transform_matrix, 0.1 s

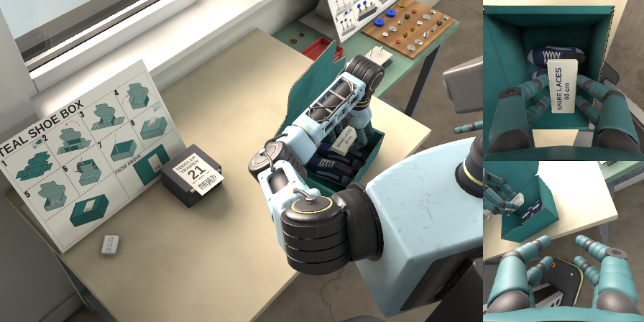R 362 -333 931, 47 57 -67, 33 -82 -47, 35, tips 19 -25 131, 19 25 131, -19 25 131, -19 -25 131. L 458 -55 907, 0 0 -100, -79 -61 0, 34, tips 18 24 130, 19 -26 131, -19 -25 131, -19 24 131. Base. Camera -240 454 1866, 58 -19 -79, -30 -95 1
right matrix: 0.820 0.326 0.471 0.362 -0.004 -0.819 0.573 -0.333 0.573 -0.472 -0.670 0.931; gripper: 0.035; thumb: 0.019 -0.025 0.131; index: 0.019 0.025 0.131; middle: -0.019 0.025 0.131; ring: -0.019 -0.025 0.131
left matrix: 0.607 -0.795 -0.002 0.458 -0.795 -0.607 0.000 -0.055 -0.001 0.002 -1.000 0.907; gripper: 0.034; thumb: 0.018 0.024 0.130; index: 0.019 -0.026 0.131; middle: -0.019 -0.025 0.131; ring: -0.019 0.024 0.131
base: 0.000 0.000 0.000

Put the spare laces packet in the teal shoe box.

right matrix: 0.819 0.326 0.471 0.362 -0.003 -0.820 0.573 -0.333 0.573 -0.471 -0.670 0.931; index: 0.019 0.026 0.131
left matrix: 0.614 -0.790 -0.003 0.458 -0.790 -0.614 0.001 -0.055 -0.002 0.002 -1.000 0.875; gripper: 0.019; thumb: 0.018 0.011 0.127; index: 0.019 -0.006 0.125; middle: -0.019 -0.006 0.124; ring: -0.019 0.006 0.125
